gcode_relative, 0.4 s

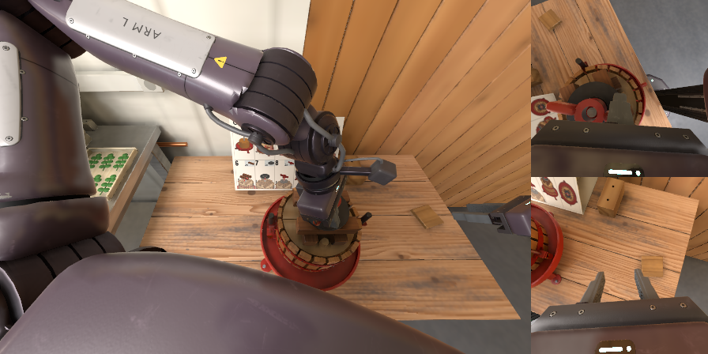R 469 -435 944, 38 32 -87, 64 -77 0, 50. L 298 -75 1030, -10 -44 -89, -98 22 0, 0. Base. Camera 124 18 1382, 56 17 -81, 29 -96 0

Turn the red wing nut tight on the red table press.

T2 G91 G1 X-1.2 Y9.8 Z0.7
